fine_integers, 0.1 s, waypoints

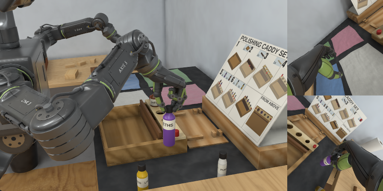R 464 -244 228, 0 0 -100, 99 16 0, 14, tips 14 32 124, 24 60 125, 6 60 125, -10 43 56, -22 42 51. L 440 407 190, -1 0 -100, -100 0 1, 65, tips 15 -7 124, 21 -87 125, 4 -87 125, -13 -87 122, -28 -90 109. Base. Camera 244 -988 591, 18 91 -39, 98 -21 -5
46403,-24396,22766,-20296,-23958,28,1352,1439,3162,12386,2352,6029,12510,580,5999,12479,-1007,4314,5569,-2191,4192,5095,44045,40658,18955,22164,-22193,-33,6532,1516,-691,12406,2119,-8712,12517,381,-8735,12516,-1299,-8731,12154,-2807,-8954,10916,0,0,0

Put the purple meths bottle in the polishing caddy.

46852,-21668,22761,-20286,-23989,14,80,1581,4880,11842,2191,5108,12201,559,5098,12077,-999,4274,5588,-2143,4159,5132,43992,40735,18954,22125,-22137,-12,6596,1521,-661,12397,2118,-8746,12516,383,-8729,12515,-1296,-8750,12154,-2802,-8952,10920,-1,-22,-1
